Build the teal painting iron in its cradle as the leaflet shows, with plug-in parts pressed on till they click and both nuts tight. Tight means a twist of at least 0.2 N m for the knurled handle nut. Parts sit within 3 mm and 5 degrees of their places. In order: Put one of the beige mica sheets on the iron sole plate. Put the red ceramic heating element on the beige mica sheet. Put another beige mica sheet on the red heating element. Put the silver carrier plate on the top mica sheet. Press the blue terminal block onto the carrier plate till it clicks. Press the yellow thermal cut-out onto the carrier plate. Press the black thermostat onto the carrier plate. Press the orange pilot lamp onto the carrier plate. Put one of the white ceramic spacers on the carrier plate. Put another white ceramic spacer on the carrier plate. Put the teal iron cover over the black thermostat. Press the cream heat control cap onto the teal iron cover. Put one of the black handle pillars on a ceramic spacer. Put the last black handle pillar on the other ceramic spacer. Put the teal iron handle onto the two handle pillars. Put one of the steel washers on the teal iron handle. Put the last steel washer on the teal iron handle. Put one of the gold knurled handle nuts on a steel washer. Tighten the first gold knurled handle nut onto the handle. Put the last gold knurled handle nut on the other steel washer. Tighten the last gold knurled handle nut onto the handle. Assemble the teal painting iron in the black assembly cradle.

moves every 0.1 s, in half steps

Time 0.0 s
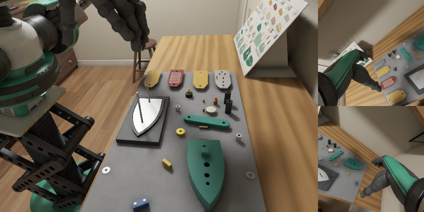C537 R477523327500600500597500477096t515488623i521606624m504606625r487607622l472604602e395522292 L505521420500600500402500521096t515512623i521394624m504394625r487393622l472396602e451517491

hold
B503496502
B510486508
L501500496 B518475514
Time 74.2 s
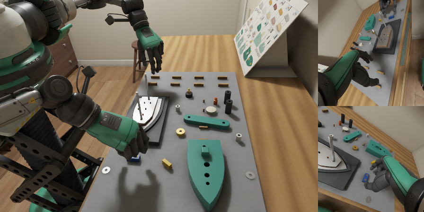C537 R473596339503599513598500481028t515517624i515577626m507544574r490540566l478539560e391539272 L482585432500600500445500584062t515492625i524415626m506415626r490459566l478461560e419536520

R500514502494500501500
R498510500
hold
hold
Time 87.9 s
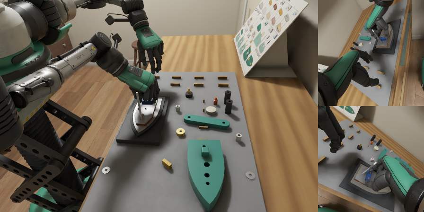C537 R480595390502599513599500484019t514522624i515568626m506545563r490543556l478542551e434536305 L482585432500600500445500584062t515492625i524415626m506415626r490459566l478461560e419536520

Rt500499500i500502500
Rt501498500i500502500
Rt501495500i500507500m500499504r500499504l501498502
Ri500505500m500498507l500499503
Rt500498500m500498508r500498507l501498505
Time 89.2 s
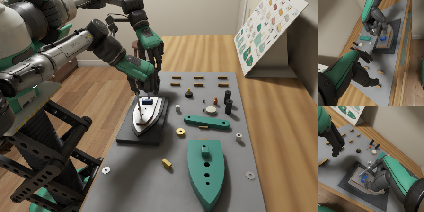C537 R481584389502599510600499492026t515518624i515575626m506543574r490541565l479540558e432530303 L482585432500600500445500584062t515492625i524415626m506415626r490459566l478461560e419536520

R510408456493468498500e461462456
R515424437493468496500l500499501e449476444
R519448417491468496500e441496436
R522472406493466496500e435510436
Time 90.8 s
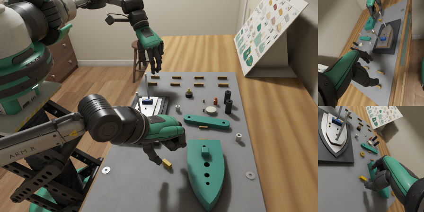C537 R495596334516599499572489569026t515518624i515575626m506544574r490540566l478539560e399541275 L482585432500600500445500584062t515492625i524415626m506415626r490459566l478461560e419536520

hold
hold
hold
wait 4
R498506499t500505500i500493500
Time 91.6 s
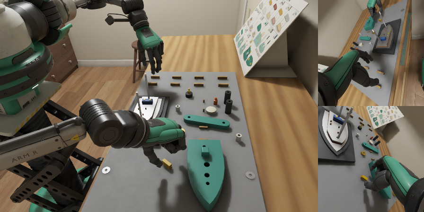C537 R494597334516599499571489569026t515518624i515575626m506544574r490540566l478539560e399541275 L482585432500600500445500584062t515492625i524415626m506415626r490459566l478461560e419536520

R497512497t500510500
R495516497t500505500i500493499
R496514499t500504500i500495499
R498516500t500499500
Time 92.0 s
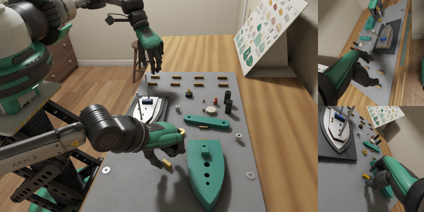C537 R494600334516599499571489569015t515525624i515568625m506544574r490540566l478539560e398542275 L482585432500600500445500584062t515492625i524415626m506415626r490459566l478461560e419536520

R500514500t500507498i501491498m500500499r500500499l501501499
R500512500t500501500i500499500m500500501r500501500l501500500
R500506500t500505499i501496499m499500500
R500504500t501513497i502489497m500500498r500500498l500500498
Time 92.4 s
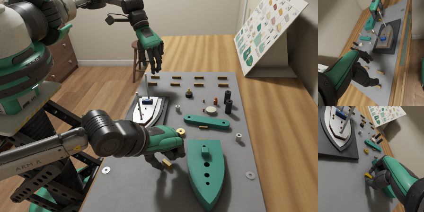C537 R494602334516599499571489569010t515528624i516563625m506543574r490541566l479539559e398543275 L482585432500600500445500584062t515492625i524415626m506415626r490459566l478461560e419536520

Rt500499500i500501500m500500501r500499500l500500501
Rt500505499i500496499m500500499r500500499l500500499
Rt499492502i498509502m500500502r500500501l500500501
Rt500498502i499504502
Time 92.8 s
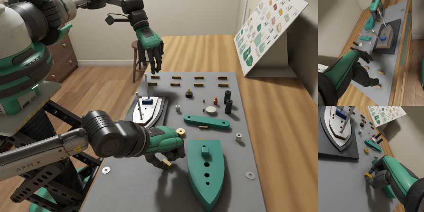C537 R494603334516599499571489569003t515533623i516559624m506543573r490540565l479539559e398543275 L482585432500600500445500584062t515492625i524415626m506415626r490459566l478461560e419536520

Rt499501502i499502502m500500501r500500501l500500501
Ri500498501
Rt500507500i500495500
Rt500507500i500494500
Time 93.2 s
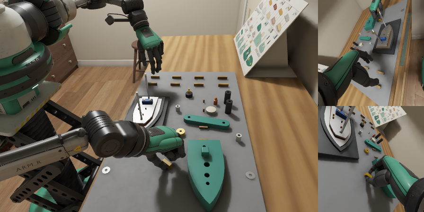C537 R494603334516599499571489569003t515534625i515561626m506543574r490540566l479539560e398543275 L482585432500600500445500584062t515492625i524415626m506415626r490459566l478461560e419536520

Rt501507500i501494500
Ri501494500
Rt501505498i501495498m500500499
Rt501510496i502491496m500500497r500500497l500500498
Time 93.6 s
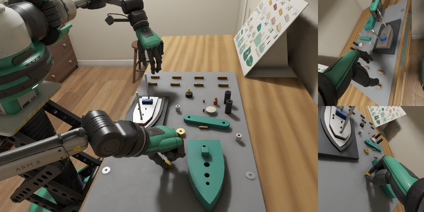C537 R494602334516599499571489569000t515537626i516558627m506543574r490540566l479539560e398543275 L482585432500600500445500584062t515492625i524415626m506415626r490459566l478461560e419536520

Rl501500497
R500496500t500512496i501490497m500500497r500500497
R498480500m500500497r500500497l501501497e498490499
R499460502500502500500t501511497m500500497r500500497e495480497
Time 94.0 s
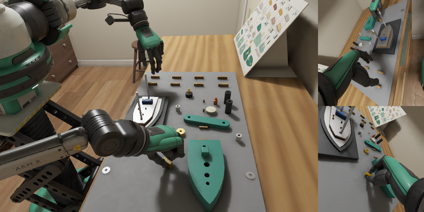C537 R494601334516599499571489569000t514538625i516557626m506544570r490540562l479539556e398542275 L482585432500600500445500584062t515492625i524415626m506415626r490459566l478461560e419536520

R495436512500514500500
R489420523500524502500m500500497r500500497l500500498
R481414542500530502500
R476414555500534500500
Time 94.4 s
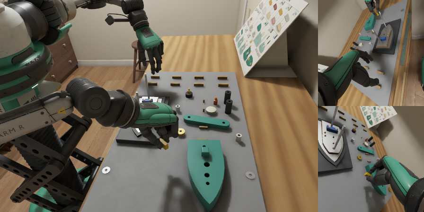C537 R492586338515599497581489558000t515538625i516557626m506544567r490540559l479540554e398537275 L482585432500600500445500584062t515492625i524415626m506415626r490459566l478461560e419536520

R473422568500534500500m500500497r500501498l500501498
R471430575500534502500
R467442584500534502500e557466529
R464450589500536500500m500501498r500501499l500501499e568462541
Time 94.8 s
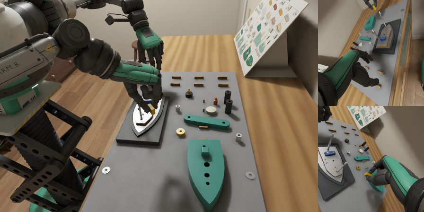C537 R486571353514599494592489537000t515538625i516557626m506544565r490541557l478541552e406531279 L482585432500600500445500584062t515492625i524415626m506415626r490459566l478461560e419536520

R463466593500536500500e577462553
R462480596500534502500e582464567
R463510595500534502500r499501499
R466534589500534500500
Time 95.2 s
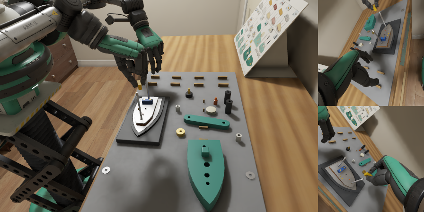C537 R478567373512599491599489513000t515538625i516557626m506545563r490542557l478542551e422524292 L482585432500600500445500584062t515492625i524415626m506415626r490459566l478461560e419536520

R475566568500534500500
R485582547500532500500
R492584525500528500500e539530552
R495574512500520500500e524528531
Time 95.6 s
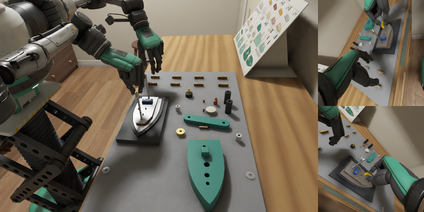C537 R474583384509599488599489490000t515538625i516557626m506545563r490542556l478542551e435529307 L482585432500600500445500584062t515492625i524415626m506415626r490459566l478461560e420536520

R499554502e512522514
R500536502e505516503
R500518500500500500500e500508502
hold
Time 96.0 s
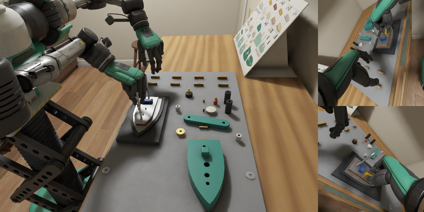C537 R474591384509599488598490486000t515538625i516557626m506545563r490542556l478542551e436533309 L482585432500600500445500584062t515492625i524415626m506415626r490459566l478461560e419536520

hold
hold
hold
hold
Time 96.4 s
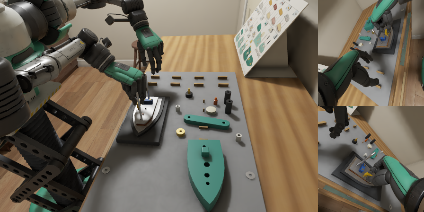C537 R474591384509599488598490486000t515538625i516557626m506545563r490542556l478542551e436533309 L482585432500600500445500584062t515492625i524415626m506415626r490459566l478461560e419536520

hold
R497502503498514499500
R495504505493524498500
R498504507495518497500
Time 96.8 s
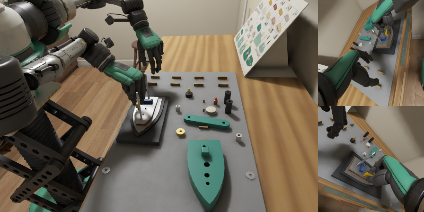C537 R473592384508599486597488478000t515538625i516557626m506545563r490542556l478542551e438533313 L482585431500600500445500584062t515492625i524415626m506415626r490459566l478461560e419536520

R499500502498508499500t503511497r500501500
hold
hold
R500500500
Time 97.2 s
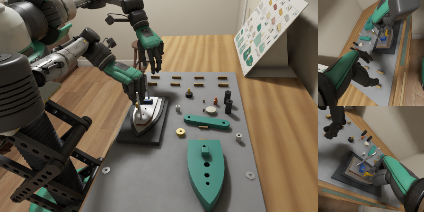C537 R473592385509598484596488474000t516538625i516557626m506545563r490543556l478542551e439534314 L482585432500600500445500584062t515492625i524415626m506415626r490459566l478461560e419536520

hold
hold
hold
R500502500497490505500
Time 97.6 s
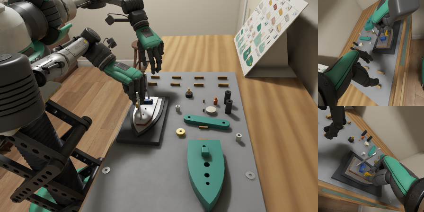C537 R473592385509598484596488475000t516538625i516557626m506545563r490543556l478542551e439534314 L482585432500600500445500584062t515492625i524415626m506415626r490459566l478461560e419536520

R500504500496482507500
R500506500497486505500t500511496
R500508500
hold
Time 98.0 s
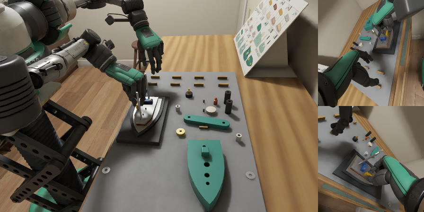C537 R473593385507598483598490483000t515538625i516557626m506545563r490543556l478542551e438534313 L482585432500600500445500584062t515492625i524415626m506415626r490459566l478461560e419536520

hold
hold
hold
hold
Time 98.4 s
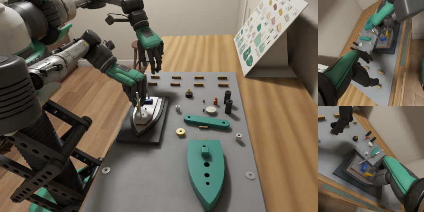C537 R473594385507598483598490483000t515538625i516557626m506545563r490543556l478542551e438534313 L482585432500600500445500584062t515492625i524415626m506415626r490459566l478461560e419536520

R500504500500502500500t502519493i503482493m500500501r500500501l501500501
R500506500t504530486i506471486
R498508500501502498500t505536481i507466481
R498508500501502498500m500500499r500500499l500500499
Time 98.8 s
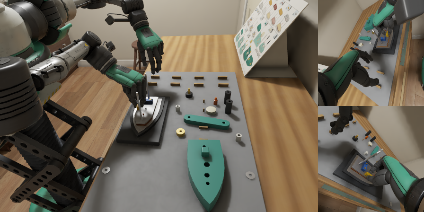C537 R473594385508598483598489482000t515539624i516557626m506545564r490543557l479542552e438534313 L482585432500600500445500584062t515492625i524415626m506415626r490459566l478461560e419536520

R498510499501504498500i507466481
R500512498
hold
hold
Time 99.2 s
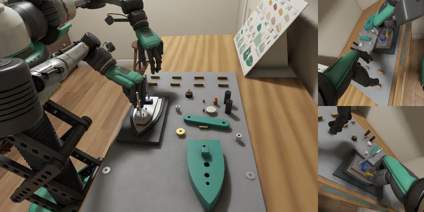C537 R473595385509598484597488480000t515540624i516557626m506545563r490543556l478542551e438535313 L482585432500600500445500584062t515492625i524415626m506415626r490459566l478461560e419536520

R500504500
R500498500
R500494500e500490500
R500490500
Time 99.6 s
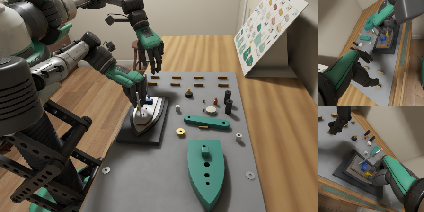C537 R473594385508598484597489480000t515540624i516557626m506545563r490543556l478542551e438534313 L482585432500600500445500584062t515492625i524415626m506415626r490459566l478461560e419536520

R498490500
hold
hold
hold
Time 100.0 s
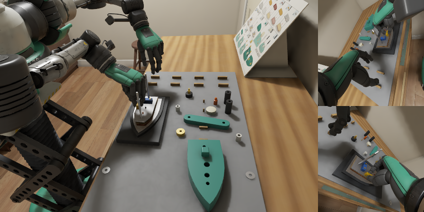C537 R473593385508598484597489480000t515540624i516557626m506545563r490543556l478542551e438533313 L482585432500600500445500584062t515492625i524415626m506415626r490459566l478461560e419536520

hold
R500502500
R500506500
hold
hold
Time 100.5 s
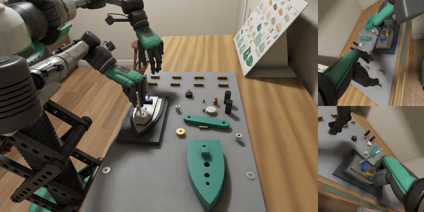C537 R473594385508598484597489480000t515540624i516557626m506545563r490543556l478542551e438534313 L482585432500600500445500584062t515492625i524415626m506415626r490459566l478461560e419536520

hold
Lt500501500i499499500m500501500
Lt500505500i498494500m499512496
Lt500512500i495487500m499530481
Lt500517499i494486500m500536463
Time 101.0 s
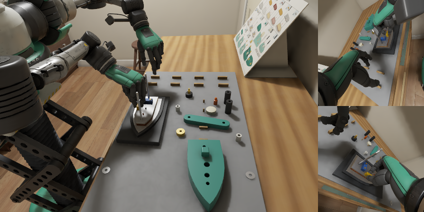C537 R473594385508598484597489480000t515540624i516557626m506545563r490543556l478542551e438534313 L482585432500600500445500584064t515500625i521405626m505437614r490459566l478461560e419536520

Lt501515498i494486498m501528460
Li496492498m501513472
hold
Lm500502493
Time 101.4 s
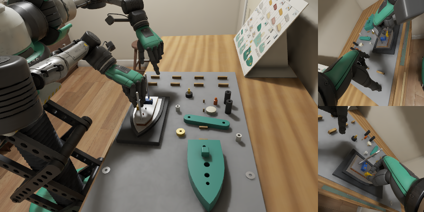C537 R473594385508598484597489480000t515540624i516557626m506545563r490543556l478542551e438534313 L482585432500600500445500584071t515511623i516394624m506457579r490459566l478461560e419536520

Lt500501500m500500495
Rt504522491i504478490 L500498500t500491501i500504501
Rt501504499i501496499 L503492497t500485502i500510502
Rt500499500i500501500 L509488494500502500500t500485501i500512501
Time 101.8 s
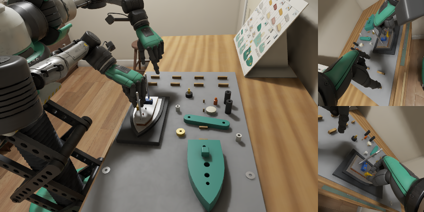C537 R473594385508598484597489480000t515538625i516558626m506545563r490543556l478542551e438534313 L482584431500600500445500584057t516501625i516401625m506456575r490459566l478461560e420536519

Rt500499500i500501500 L518488488t499488500i499514500
R500490500t500499500i500502500 L525490484500504500500t499490500i499512500
R500468500t500498499i500502499 L532492478499504502500t500487500i500513500
R500442498502498500500t500493499i499506499m500499503r500499502l500499502 L537496475499504502500t500487500i500513500e543486475
